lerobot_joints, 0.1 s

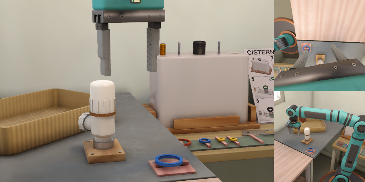R joints -17 -11 104 1 87 91, 523 140 230, 0 1 -100, 96 27 0, 76. Camera 662 829 326, -21 -96 -19, -98 21 0
{"j1.pos": -16.5, "j2.pos": -10.8, "j3.pos": 103.5, "j4.pos": 0.7, "j5.pos": 87.3, "j6.pos": 90.8, "grip.pos": 69}

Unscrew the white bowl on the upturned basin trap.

{"j1.pos": -8.3, "j2.pos": -11.9, "j3.pos": 104.9, "j4.pos": 0.0, "j5.pos": 86.8, "j6.pos": 103.7, "grip.pos": 69}
